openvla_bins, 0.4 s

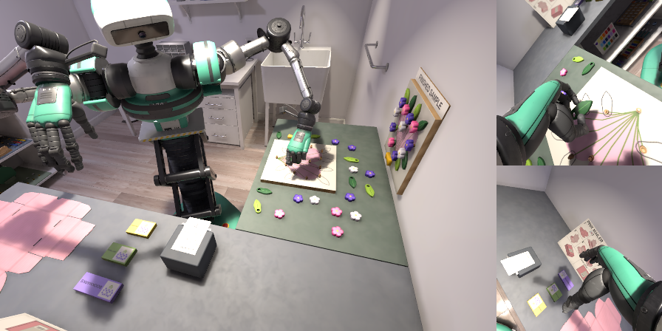R -360 -37 506, 7 76 65, 19 63 -75, 96, tips 15 -12 123, 21 106 124, 4 106 125, -13 107 122, -28 104 102. L 183 -15 919, 12 71 69, 52 -64 57, 12, tips 17 -28 107, 18 -64 108, 6 -45 62, -10 -42 56, -22 -42 51. Base. Camera 667, -7 -76 -65

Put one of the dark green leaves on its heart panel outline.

128 128 128 128 128 128 255 128 128 128 128 128 128 128 128 128 128 128 128 128 128 128 125 89 174 132 171 163 0 128 128 128 128 128 128 128 128 128 128 128 128 128 128 128 128 128 128
